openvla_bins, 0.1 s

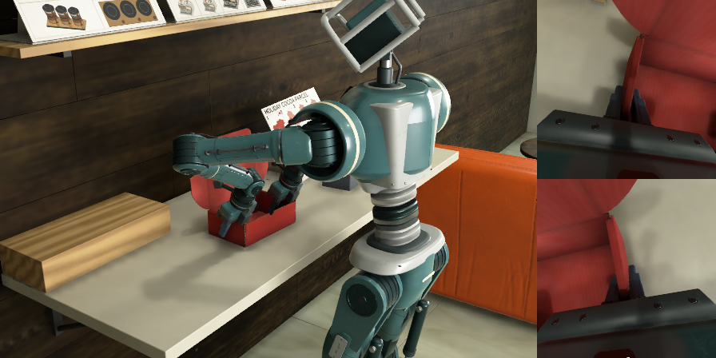R 17 98 2083, -36 71 60, 65 -26 71, 10. L -126 153 1923, -37 70 61, 65 -27 71, 16. Base. Camera 830, -1 -94 -34

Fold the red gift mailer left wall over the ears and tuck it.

128 128 128 128 128 128 22 128 131 129 128 128 128 33 128 128 128
